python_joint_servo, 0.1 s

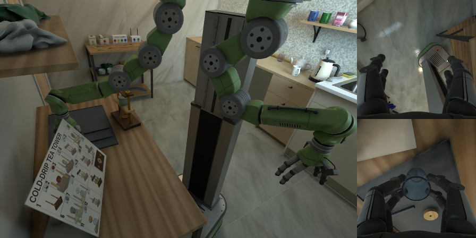R joints 39 27 13 38 153 93 160, 470 -514 72, 0 0 -100, 69 -73 0, 42, tips 19 -29 146, 18 29 146, -18 29 146, -18 -30 146. L joints 96 -53 76 83 50 -135 87, 54 463 238, 0 0 -100, 67 -74 0, 126, tips 18 74 147, 18 -74 147, -18 -74 147, -18 74 147. Torso joints 845. Base. Camera 722 396 791, -65 -51 -57, -65 76 7
right.servo_j([0.684, 0.464, 0.232, 0.660, 2.662, 1.619, 2.788])
right.gripper.move(0.042)
right.move_thumb(0.019, -0.029, 0.146)
right.move_index(0.018, 0.029, 0.146)
right.move_middle(-0.018, 0.029, 0.146)
right.move_ring(-0.018, -0.030, 0.146)
left.servo_j([1.674, -0.920, 1.318, 1.457, 0.880, -2.358, 1.516])
left.gripper.move(0.126)
left.move_thumb(0.018, 0.074, 0.147)
left.move_index(0.018, -0.074, 0.147)
left.move_middle(-0.018, -0.074, 0.147)
left.move_ring(-0.018, 0.074, 0.147)
torso.move(0.845)
base.move(0.000, 0.000, 0.000)

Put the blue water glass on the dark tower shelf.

right.servo_j([0.685, 0.446, 0.254, 0.679, 2.650, 1.647, 2.775])
right.gripper.move(0.026)
right.move_thumb(0.019, -0.019, 0.143)
right.move_index(0.018, 0.014, 0.142)
right.move_middle(-0.018, 0.014, 0.142)
right.move_ring(-0.018, -0.013, 0.142)
left.servo_j([1.675, -0.920, 1.318, 1.456, 0.881, -2.358, 1.515])
